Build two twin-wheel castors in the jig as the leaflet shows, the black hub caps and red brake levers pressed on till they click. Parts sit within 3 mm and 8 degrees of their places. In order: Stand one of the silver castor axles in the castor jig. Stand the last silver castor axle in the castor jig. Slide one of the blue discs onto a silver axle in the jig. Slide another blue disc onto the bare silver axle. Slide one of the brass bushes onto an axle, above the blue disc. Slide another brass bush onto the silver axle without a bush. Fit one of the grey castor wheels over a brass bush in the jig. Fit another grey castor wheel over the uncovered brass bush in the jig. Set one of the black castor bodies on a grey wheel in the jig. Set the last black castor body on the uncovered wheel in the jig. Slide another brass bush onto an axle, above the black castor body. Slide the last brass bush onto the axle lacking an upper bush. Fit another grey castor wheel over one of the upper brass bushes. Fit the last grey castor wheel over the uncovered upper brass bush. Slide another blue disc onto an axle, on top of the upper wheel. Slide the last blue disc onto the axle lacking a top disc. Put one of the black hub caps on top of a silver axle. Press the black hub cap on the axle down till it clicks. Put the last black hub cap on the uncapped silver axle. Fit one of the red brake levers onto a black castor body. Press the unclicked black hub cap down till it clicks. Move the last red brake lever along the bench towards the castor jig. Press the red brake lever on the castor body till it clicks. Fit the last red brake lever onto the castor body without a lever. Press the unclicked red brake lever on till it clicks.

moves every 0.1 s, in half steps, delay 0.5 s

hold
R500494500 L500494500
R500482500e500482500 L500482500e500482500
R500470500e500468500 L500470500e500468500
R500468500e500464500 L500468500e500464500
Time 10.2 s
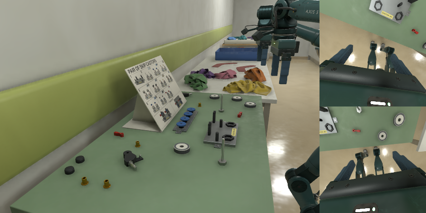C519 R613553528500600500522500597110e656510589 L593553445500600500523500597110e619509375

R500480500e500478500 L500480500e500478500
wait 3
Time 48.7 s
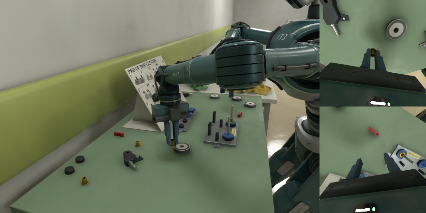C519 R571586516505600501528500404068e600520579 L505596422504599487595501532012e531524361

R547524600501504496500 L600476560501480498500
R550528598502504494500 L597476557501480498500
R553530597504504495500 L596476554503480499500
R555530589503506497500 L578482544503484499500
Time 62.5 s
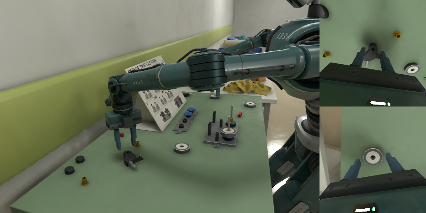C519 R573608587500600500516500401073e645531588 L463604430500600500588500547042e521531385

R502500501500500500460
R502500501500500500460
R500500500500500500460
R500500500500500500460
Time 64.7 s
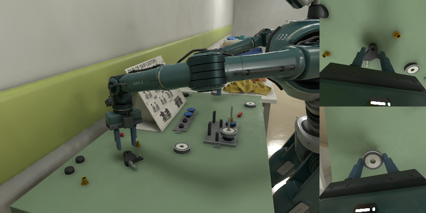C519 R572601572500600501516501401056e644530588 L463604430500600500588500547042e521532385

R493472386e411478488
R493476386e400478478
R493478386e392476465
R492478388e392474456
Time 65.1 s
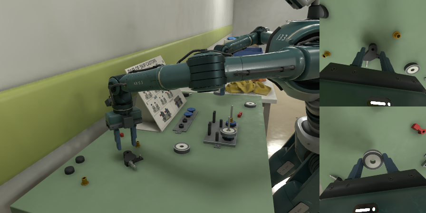C519 R571594548500600500517500401056e634527589 L463604430500600500588500547042e521532385

R492478388e390478443
R493480386e393476434
R493482386
R492486390
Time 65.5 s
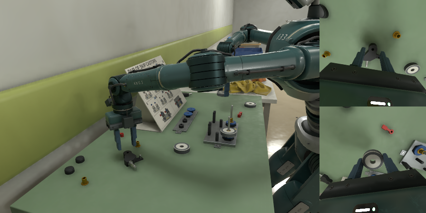C519 R569589525500600500517500401056e615523586 L463604430500600500588500547042e521532385

R492490401
R495498425
R498504455
R500504481
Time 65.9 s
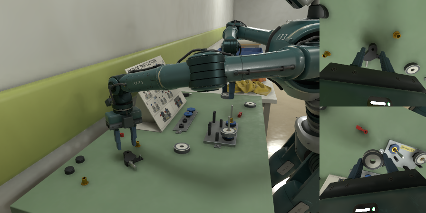C519 R568585501500600500517500401056e592517574 L463604430500600500588500547042e521532385

R500502494
hold
hold
hold
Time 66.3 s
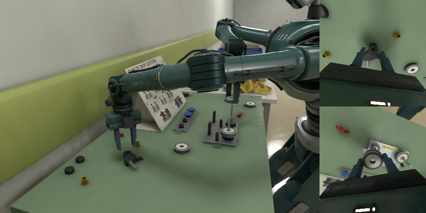C519 R567583484501600500517500401056e576515557 L463604430500600500588500547042e521532385

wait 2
R500506500 L499508502
R500514500 L499520502502500501500
R500518500 L499534502
R499518502 L499542502
R502528501 L499536502
R502542501 L500526500
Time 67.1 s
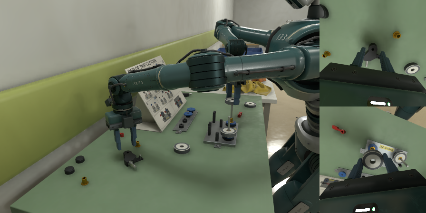C519 R567584481500600500517500401056e574516555 L463604430500600500588500547042e521532385

R502554501 L500512500
R500560500 L500506500499500502460
R500552500e492526491 L500500500499500502460
R500538500502500501500e492516491 L500500500500500500460
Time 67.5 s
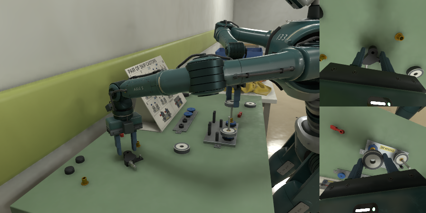C519 R567587481501600500517500401056e573517555 L463610431500600501588500547042e520535386

R500528500e495512496 L500498500500500500467
R500522500e497514497
R500512500e498504499
hold
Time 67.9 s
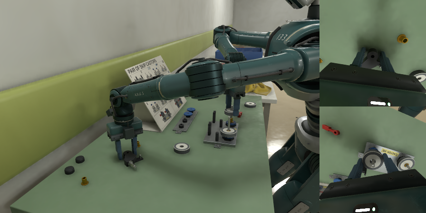C519 R567597481501600500517500401056e572524554 L463613431500600501588500547042e520537386

hold
hold
L500500500
R500500500
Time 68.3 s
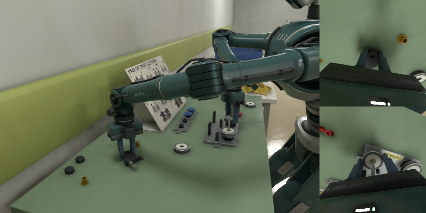C519 R567604481500600500516500401056e571527553 L463613431499600501588500547029e520537386

R500500500500500500510
hold
hold
hold
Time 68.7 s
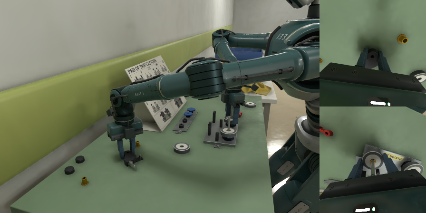C519 R567604481500600500516500401056e570527552 L463613431499600501588500547028e520537386

R500498500 L500498500
R500486500 L500492500500504500500
R500468500 L502486501500508500500
R500438500 L508484502500516500500
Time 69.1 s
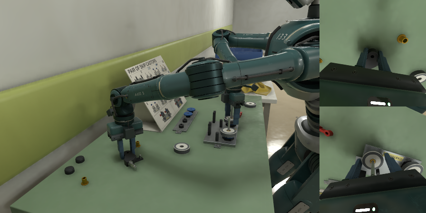C519 R567604481500600500516500401066e570527552 L463613431499600501588500547028e520537386

R497414501 L515486507500526500500
R495410509499498502500 L525484512501534498500
R491420522499494502500 L536482518501538498500
R479436552499492502500 L544482521500538500500e504478480
R468450580499490502477 L549482524498538499500
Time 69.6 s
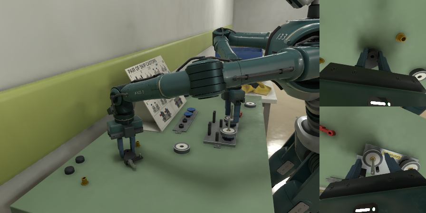C519 R567600481500600500516500401066e571525553 L463612431499600501590500543028e520536386

R461466601499490504500 L553482526498538499500
R459476607499490504500 L558480529500538500500
R459484607499490502500 L560480528500538500500
R457488606501490503500 L560480528501538498500
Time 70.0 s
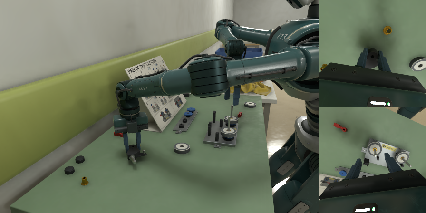C519 R566584483499600500518500402066e575516557 L468609433500600501597500524028e521534383

R456492608501492504500 L562482529499538497500
R458496610501492504500 L565482532498538499500
R458498610499492504500 L567480532500540500500
R458500608499492502500e542508518 L567480532501540498500e497486503
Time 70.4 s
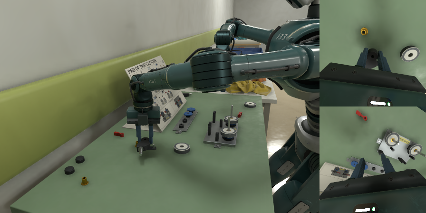C519 R559576502497600499525499403046e590515572 L479605439500600501600501496028e522530379

R456502608501490503500 L567482532501538498500e498486508
R456504608501490504500 L569482535500538500500e496488511
R458506608501492504500 L569482535500538500500e496484520
R460510609499492504500 L569482533500538500500e495488522
